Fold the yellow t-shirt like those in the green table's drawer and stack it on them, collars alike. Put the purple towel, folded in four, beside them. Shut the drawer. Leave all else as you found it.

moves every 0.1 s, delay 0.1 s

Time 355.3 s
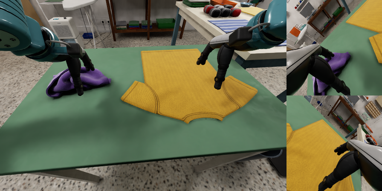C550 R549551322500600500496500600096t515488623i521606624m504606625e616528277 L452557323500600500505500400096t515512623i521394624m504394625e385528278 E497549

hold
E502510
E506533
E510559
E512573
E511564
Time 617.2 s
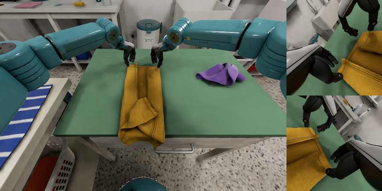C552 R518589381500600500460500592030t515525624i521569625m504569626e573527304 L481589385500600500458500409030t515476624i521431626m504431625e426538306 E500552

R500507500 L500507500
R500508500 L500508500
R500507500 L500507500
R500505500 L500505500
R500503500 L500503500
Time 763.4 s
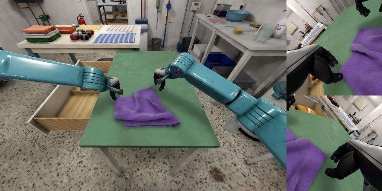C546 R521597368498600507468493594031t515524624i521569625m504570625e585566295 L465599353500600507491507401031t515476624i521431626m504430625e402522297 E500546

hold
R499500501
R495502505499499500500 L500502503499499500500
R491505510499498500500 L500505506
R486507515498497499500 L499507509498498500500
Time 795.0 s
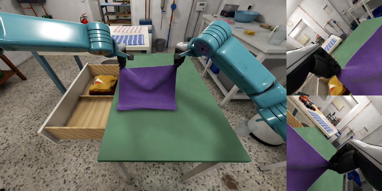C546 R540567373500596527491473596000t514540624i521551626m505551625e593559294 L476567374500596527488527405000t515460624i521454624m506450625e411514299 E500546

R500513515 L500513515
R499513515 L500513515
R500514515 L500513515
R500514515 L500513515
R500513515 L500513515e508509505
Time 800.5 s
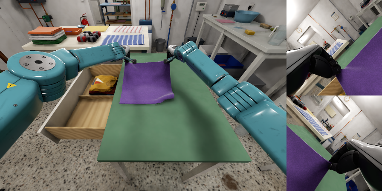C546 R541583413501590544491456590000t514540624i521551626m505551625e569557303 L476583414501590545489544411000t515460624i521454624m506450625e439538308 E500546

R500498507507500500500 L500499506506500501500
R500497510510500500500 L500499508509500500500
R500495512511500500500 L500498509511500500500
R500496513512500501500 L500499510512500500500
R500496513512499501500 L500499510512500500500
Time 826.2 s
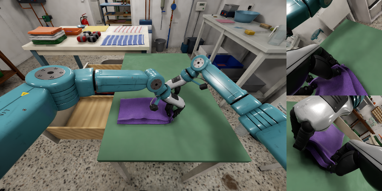C546 R534606354500600500400500505001t516534625i522550625m508549625e586569293 L533606328499600500400499498003t515465625i522448626m503446626e442545307 E500546

R492487500 L492488500
R491487500 L492488500t504468486m502512494
R490488500 L491488500
R491489500 L491488500m501512494
R492489501 L491489500
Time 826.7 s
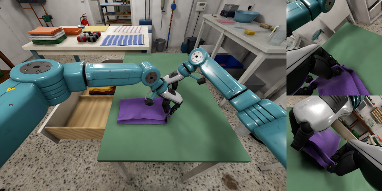C546 R529599354500600500400500505001t516534625i522550625m508549625e584566295 L528599328499600499400499498003t515465625i522448626m505446626e437541308 E500546

R493491501 L493492500
R495495500 L496495500e496493500
hold
L500499500
hold
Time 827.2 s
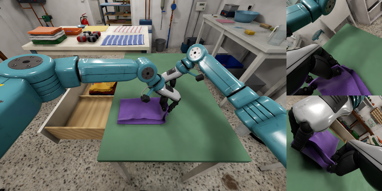C546 R527596355500600500400500505001t516534625i522550625m508549625e583565296 L526597328499600499400499498003t515465625i522448626m504446626e435539308 E500546

hold
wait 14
R497497500 L496498500
R493494500 L492495500
R489492499 L489492499
R487491499 L488491499501500500500
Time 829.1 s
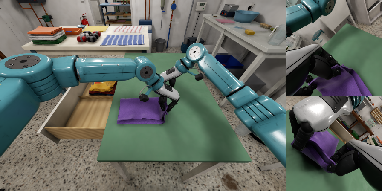C546 R525595355500600500400500505001t516534625i522550625m508549625e582564297 L524595328499600499400499498003t515465625i522448626m504446626e432538308 E500546

R486490499 L487490499
R486490499 L486490500
R486491499 L486491500
R485493500 L486493500500500499500
R484494500499501499500 L485494499500500498500
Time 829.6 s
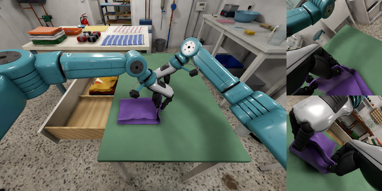C546 R517590354500600500400500505001t516534625i522550625m508549625e577562299 L517590328500600501400500498003t515465625i522448626m504446626e424535307 E500546

R483495500 L483495500499500498500
R483496500500500499500 L483496500499500498500
R483498500 L483498500500500497500
R483499500500500498500 L483499500500500497500e481500494
R483500500 L482500500500500498500
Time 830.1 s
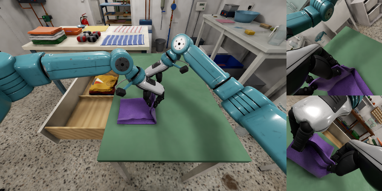C546 R508588354502600499400502505001t516534625i522550625m508549625e570560302 L508588328505600500400505498003t515465625i522448626m504446626e414536304 E500546

R483501500501500499500 L483501500500500497500
R484503500501500499500 L483503500500500496500
R483504500500500498500 L483504500500500496500
R483505500500500498500 L483505500499500496500
R484505500500500498500 L483505500499500496500
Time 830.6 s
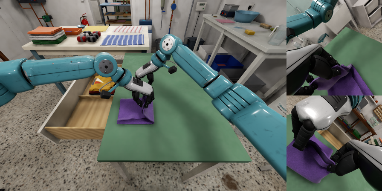C546 R499589354505600499400505505001t516534625i522550625m508549625e562558303 L499589328511599500401511498003t515464625i522447626m504445626e404540300 E500546

R484506500 L484506500500501495500
R484507500500500499500 L484507500500501495500i497523489
R485507500500500498500 L484508500500500496500
R485508500 L485509500500500496500
R486509500501500498500 L485510500500500496500
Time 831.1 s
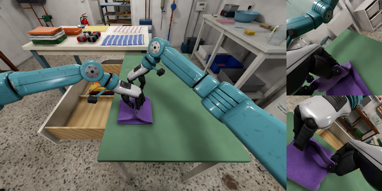C546 R491593354509600499401509505001t516533625i522550625m508549625e554557303 L490593328519598500402519498003t514464625i521447626m504445626e395546294 E500546

R487511500500500498500e489494501 L486511500500500496500
R487511500500500498500e490491501 L487511500500500496500
R488512500500500498500e489493500 L488512500500500496500
R488512500500500498500e487494500 L488513500500500496500
R489513500500500498500e487494499 L488513500500500496500
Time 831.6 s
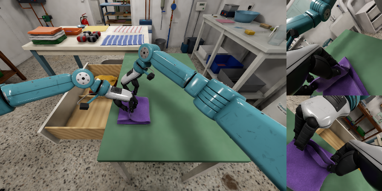C546 R484599355512599499401512505001t516533625i522550625m508549625e547554304 L483599328527596500404527498003t514464625i521447626m504445627e389553288 E500546

R489513500e487495499 L489513500500500496500
R490513500e488497498 L489514500500500496500
R491513500e488498499 L490514500500500497500
R493511500e492498499 L493511500500500498500
R495507500 L496507500
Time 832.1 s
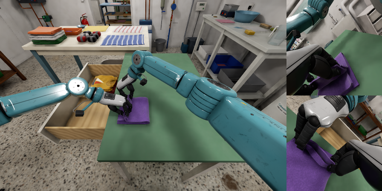C546 R479606355514599499401514505001t516533625i522550625m508549625e541552303 L478606328533594500406533498003t514464625i521447627m504445627e387558284 E500546

R498503500 L498503500500500499500
hold
L500501500
hold
Ri497483492 Li498523489
R499501500t502523492i498488495m497496497 L499500500500500501500t503478491i499515494m501507495
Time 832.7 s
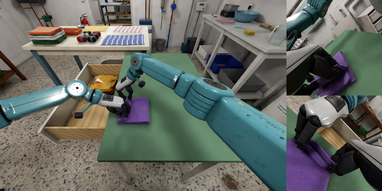C546 R478607355514599499401514505001t516533625i522550625m508549625e540552303 L477607328534594500406534498003t514464625i521447627m504445627e386559283 E500546

R498501500500500501500t500507497i499506500m497507499 Lt501495497i500498499m500497498
R498500500t499495499i499514500m498514500 L498500500500500502500t501508500i499494498m500489499
R498500500500500501500t499493500i499516501m498512500e502497501 L498500500t501510500i500490498m500489499
R498499499501500502500t500491500i499514499m498513500e505496503 L498500500500500501500t501511501i500487499
R498500499t500496500i500505499m499506500e504497501 L498500500500500502500t500505500i500492500m500497500
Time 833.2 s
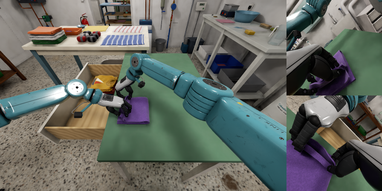C546 R477607354512599499401512505019t515529624i521565626m505562625e541551303 L476607328532595500405532498019t515471624i521439625m504434625e386558284 E500546

R498500499500500502500t500499500i500500499e502498501 L498500500t500501500
R498500500m500499500 L498500500500500502500i500501500m500501500
R498500501500499502500t500501500i500501500m500501500 L498500500
R498500500t501506499i500499500m500499500 L498500500499499501500
R498500499500500501500t501509498i500496499m500498499 L498500499499499502500
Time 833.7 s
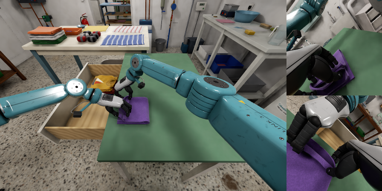C546 R475607354509600500400509505025t515527624i521567625m504567625e541551303 L475607328529596500404529498025t515473624i521433625m504434625e386557284 E500546

R498500499500500501500t501509498m500497499 L498500500500500502500
R499500500500500501500
Rt500501500m500499500
Rt499498501i500501501
Rt499497502
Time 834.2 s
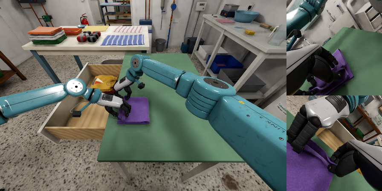C546 R475607354508600500400508505013t516536623i521564624m504564624e541551303 L474607328527596500404527498025t515473624i521434625m504434625e386556284 E500546

Rt499497501m500500501
Ri500501500
R498500500500500502500 L497500500500500502500
R495501500500500504500t500499500m500499500 L494501500500500504500
R492502500500500505500 L492501500500500506500e498488502
R490502500500500506500 L490501500500500508500e499488503
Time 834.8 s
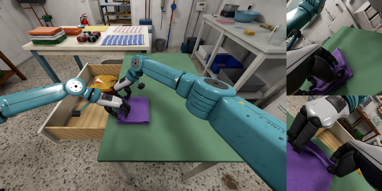C546 R473608354504600500400504505017t515532624i521565625m504564625e541553303 L472608328523597500403523498025t515473624i521434625m504434625e385554284 E500546

R489501500500500507500 L488501500500500508500e499491501
R488501500500501507500t500495500m500502500 L488501499500500507500
R488502500500500507500t500494501i500501500m500503500 L488501499500500506500
R488502500500500507500t500494501e496502499 L488501500500501505500
R490497500500500506500t500496501 L490497501500500504500
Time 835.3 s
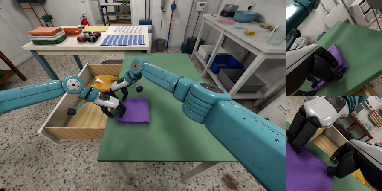C546 R466609354491600500401491505023t515528624i521566625m504566625e539555302 L466608328511599500401511498025t515473624i521434625m504434625e384550284 E500546

R493492501500500505500 L492493501500500503500
R496489500t500501500 L496489500
R498488500500500502500 L499488500
R500488500e508493504 L500487499
R501488500500500501500e508491504 L500487500
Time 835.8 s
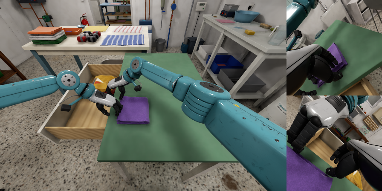C546 R463603354484599500401484505025t515527625i521566625m504567625e540553302 L463604328507600500400507498025t515473624i521434625m504434625e383547283 E500546

R500487500500500501500 L500487500
R500487500500500501500 L500487500
R500489500500500501500 L500490500
R500493500 L500493500
R500497500 L500496500
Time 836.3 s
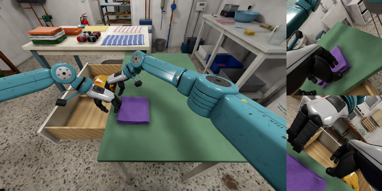C546 R463597354483599500402483505025t515527625i521566625m504567625e543550303 L463597328507600500400507498025t515473624i521434625m504434625e382545283 E500546

R500499500
hold
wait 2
R501500500 L501501500
R502500500 L502501500 B500502500
R503500499 L503500500 B500503500
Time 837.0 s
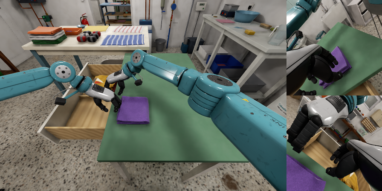C546 R464596354483598500402483505025t515527625i521566625m504567625e543550304 L463597328507600500400507498025t515473624i521434625m504434625e382545284 E500546

R503500499 L503500499 B501503500
R504500499 L504500499 B501504500
R506501500 L506500499 B501505500
R506501499 L506500499 B501506500
R507500499 L507500499e503496504 B501506500
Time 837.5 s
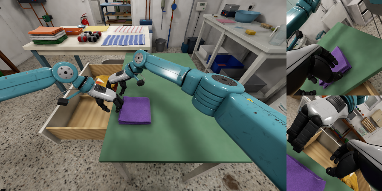C546 R466597354483599500402483505025t515527625i521566625m504567625e547550304 L466597328507600500400507498025t515473624i521434625m504434625e384545285 E500546

R507500499 L508500499 B501507500
R509500499 L508499499 B501508500
R509500498 L508500499 B501509500
R510500498 L510500499 B501510500
R511500499 L511500498 B501510500
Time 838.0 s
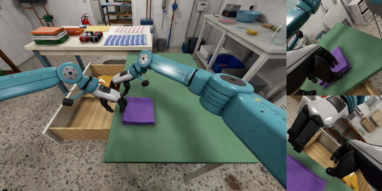C546 R471596353483599500402483505025t515527625i521566625m504567625e554551305 L470596327507600500400507498025t515473624i521434625m504434625e386544287 E500546

R511500499 L511500498 B502511500
R512500498 L512500498 B502511501
R513500498e515498500 L513500499 B502512501
R513500498e515497500 L514500498 B502513500
R513499498 L514500498 B502513500
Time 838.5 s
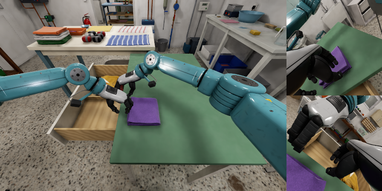C546 R478596352483598501402483505025t515527625i521566625m504567625e561551305 L477597326507600500400507498025t515473624i521434625m504434625e390544290 E500546

R514501498 L514500498 B502514500
R516500498 L515499498 B502514500
R516500497 L515500497 B502515500
R516500497 L516500497 B502515500
R516500498 L516500498 B502515500
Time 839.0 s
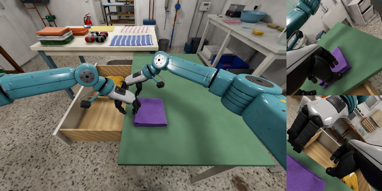C546 R486596351483598500402483505025t515527625i521566625m504567625e570551304 L485596324507600500400507498025t515473624i521434625m504434625e395544294 E500546

R516500498 L516500498 B502515500
R517500498 L517500497e512495508 B502516500
R517500498 L517500498 B503517500
R517500498 L517500498500500500500 B503517500
R517500498 L517500498 B502516501
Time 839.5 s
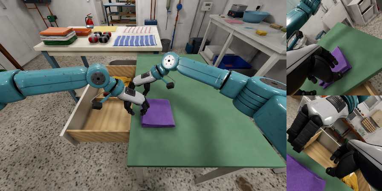C546 R495597349483599500402483505025t515527625i521566625m504567625e579552302 L495597323507600500400507498025t515473624i521434625m504434625e401543298 E500546

R517500497 L517500497 B502516501
R518500496e515498495 L517500497 B503517500
R517501497e515497495 L517500498 B503517500
R517500498 L517500498 B502516500
R517500498 L518500497 B502516500
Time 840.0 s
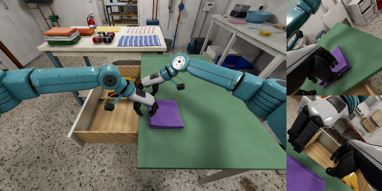C546 R505597348483599500402483505025t515527625i521566625m504567625e587552299 L504597322507600500400507498025t515473624i521434625m504434625e409543302 E500546

R518499498 L518499497 B502517500
R517500497 L517500498 B503517500
R516500497 L516500497 B503516500
R517500498 L517500497 B502515500
R517500498 L516500498 B502515500
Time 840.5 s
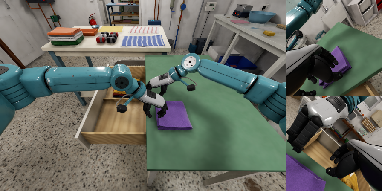C546 R514597346483599500402483505025t515527625i521566625m504567625e594552295 L513597320507600500400507498025t515473624i521434625m504434625e417543304 E500546

R515500497 L515500498e514496504 B502515501
R515501498 L515500498 B502515501
R515500498 L515500498 B502514500
R515500498 L515500497 B502514500
R514500498 L515500498 B502513500
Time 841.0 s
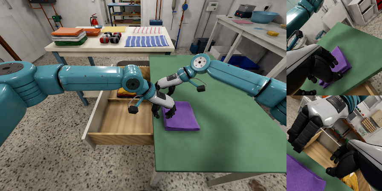C546 R522597345483598500402483505025t515527625i521566625m504567625e599553292 L521597319507600500400507498025t515473624i521434625m504434625e424542306 E500546

R513500498e509497495 L513500498 B502513500
R513500498e509497495 L513500498 B502512500
R512500498e508498495 L512500498 B502512500
R512500498 L511500498 B502511500
R511500499 L511500498 B501510500
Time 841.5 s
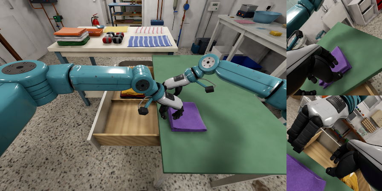C546 R529596344483599500402483505025t515527625i521566625m504567625e604551289 L528597317507600500400507498025t515473624i521434625m504434625e431542307 E500546

R510500499 L510500499 B501510500
R510500499 L510500499 B501509500
R508500499 L508500499 B501508500
R507500498 L508500499 B501507500
R507500499 L507500499 B501507500
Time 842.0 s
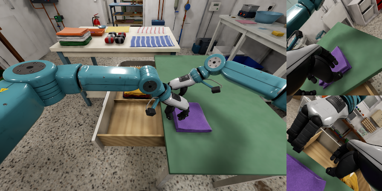C546 R534596343483599500402483505025t515527625i521566625m504567625e606552287 L533596317507600500400507498025t515473624i521434625m504434625e435542308 E500546

R506500499 L506500499 B501506500
R505500499 L505500499 B501505500
R505500499 L505500499 B501504500
R504500500 L504500499 B501504500
R503500500 L502500500
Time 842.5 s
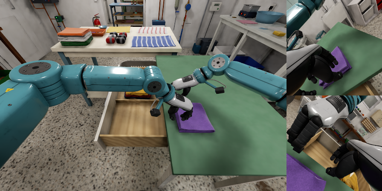C546 R536596343483598500402483505025t515527625i521566625m504567625e608552286 L536596316507600500400507498025t515473624i521434625m504434625e438542308 E500546

L501500500 B500502500
hold
hold
L500500500
hold
hold
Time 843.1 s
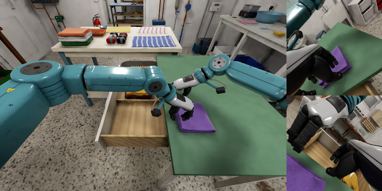C546 R537596343483599500402483505025t515527625i521566625m504567625e608552285 L536596316507600500400507498025t515473624i521434625m504434625e438542308 E500546

hold
R500499500 L500499500
Re502502501 Le499501502
R500499500e503505502 Le499503503
Re504508502 Le498506505
Re504509503 Le498506506
Re505511504 Le498508507
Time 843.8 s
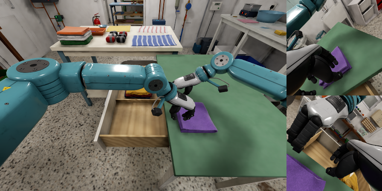C546 R537592341483599500402483505025t515527625i521566625m504567625e609550284 L536592314507600500400507498025t515473624i521434625m504434625e438540308 E500546

Re505511504 L500498500e498508507
Re505512504 L500499500e499509507
Re504512504 Le499509507
Re504512504 Le499508506
R500500500e503510504 L500500500e499507506
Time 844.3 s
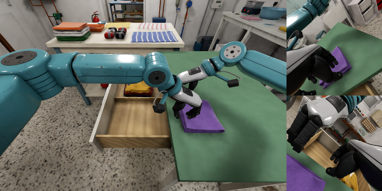C546 R537581335483599500402483505025t515527625i521566625m504567625e612546282 L536581309507600500400507498025t515473624i521434625m504434625e437534306 E500546

R500501500e502508503 L500501500e500506504
R500501500e501505502 Le500504503
hold
hold
hold
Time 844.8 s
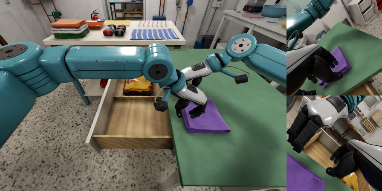C546 R537577333483599500402483505025t515527625i521566625m504567625e613544280 L536577307507600500400507498025t515473624i521434625m504434625e437531305 E500546

hold
R506502500500500498500t500498500i500503500m500502500 L507502500500500501500t500503500i500497500m500497500
R514503500500500497500t500492500i500508500m500508500 L515503500t500508500i500492500m500492500
R521503500500500496500 L522503500500500502500
R524504500500500494500 L525504500500500502500
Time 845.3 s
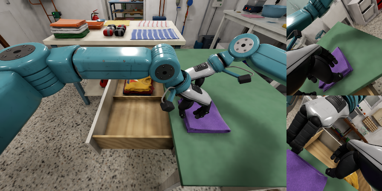C546 R542578333487599500401487505037t515521625i521573625m504573625e614544279 L542578307505600500400505498037t515479624i521427625m504427625e443532305 E500546

R525504500500500493500 L527504500500500502500
R526504500500500493500 L527505500500500503500
R526506500500500494500 L527506500501500503500
R524509500500500494500 L526508500501500502500
R521514500 L522513501
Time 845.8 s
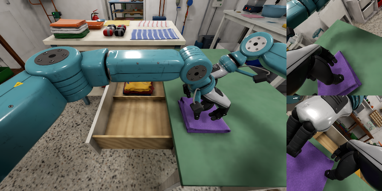C546 R556581333498600500400498505040t515519625i521574625m504574625e617543275 L556581307500600500400500498040t515481624i521426625m504426625e460533302 E500546

R517518500500500498500 L518518501e519507494
R512516501 L512517500
R507511500 L507511500
R503505500
R501502500 L501502500
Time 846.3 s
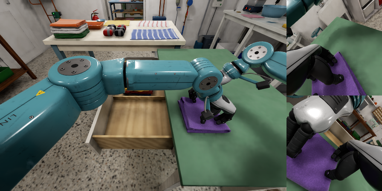C546 R562588333500600500400500505040t515519625i521574625m504574625e619545272 L562588307500600500400500498040t515481624i521426625m504426625e466537300 E500546

hold
hold
hold
R500503500 L500502500
R500505500 L500505500
R500506500 L500507500
